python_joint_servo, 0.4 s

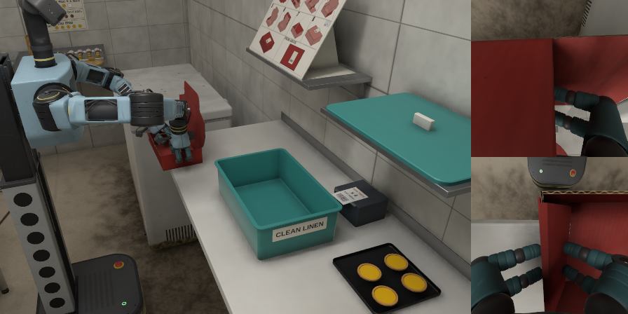R joints 97 34 -115 104 93 -64 -24, 444 -98 868, 0 8 -100, -3 100 8, 25, tips 19 -16 107, 19 25 112, -19 25 112, -19 -16 107. L joints 56 44 -85 126 -153 84 172, 446 107 862, 54 -1 -84, 1 100 0, 0, tips 19 6 108, 19 -7 108, -19 -7 108, -19 6 108. Torso joints 695. Base. Camera 209 -1389 1602, 29 83 -48, 94 -34 -1
right.servo_j([1.695, 0.591, -2.009, 1.813, 1.616, -1.118, -0.421])
right.gripper.move(0.025)
right.move_thumb(0.019, -0.016, 0.107)
right.move_index(0.019, 0.025, 0.112)
right.move_middle(-0.019, 0.025, 0.112)
right.move_ring(-0.019, -0.016, 0.107)
left.servo_j([0.985, 0.763, -1.478, 2.200, -2.669, 1.475, 3.010])
left.gripper.move(0.000)
left.move_thumb(0.019, 0.006, 0.108)
left.move_index(0.019, -0.007, 0.108)
left.move_middle(-0.019, -0.007, 0.108)
left.move_ring(-0.019, 0.006, 0.108)
torso.move(0.695)
base.move(0.000, 0.000, 0.000)

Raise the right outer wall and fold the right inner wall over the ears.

right.servo_j([1.706, 0.543, -2.028, 1.794, 1.596, -1.173, -0.384])
right.gripper.move(0.016)
right.move_thumb(0.019, -0.012, 0.106)
right.move_index(0.019, 0.019, 0.108)
right.move_middle(-0.019, 0.019, 0.108)
right.move_ring(-0.019, -0.010, 0.105)
left.servo_j([0.984, 0.763, -1.480, 2.201, -2.673, 1.473, 3.011])
left.move_thumb(0.019, 0.002, 0.105)
left.move_index(0.019, 0.000, 0.103)
left.move_middle(-0.019, 0.000, 0.102)
left.move_ring(-0.019, 0.000, 0.102)
